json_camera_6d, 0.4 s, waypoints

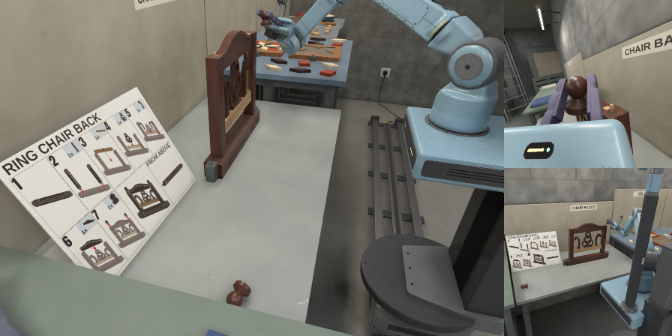R 32 -497 1132, -59 -16 -79, -70 -38 61, 29. Base. Camera 573, 1 -85 -53
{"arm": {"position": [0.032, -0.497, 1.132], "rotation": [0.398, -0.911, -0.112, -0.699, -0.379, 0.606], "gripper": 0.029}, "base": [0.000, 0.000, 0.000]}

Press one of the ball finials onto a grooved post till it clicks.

{"arm": {"position": [0.031, -0.496, 1.141], "rotation": [0.415, -0.905, -0.098, -0.694, -0.384, 0.609], "gripper": 0.000}, "base": [0.000, 0.000, 0.000]}
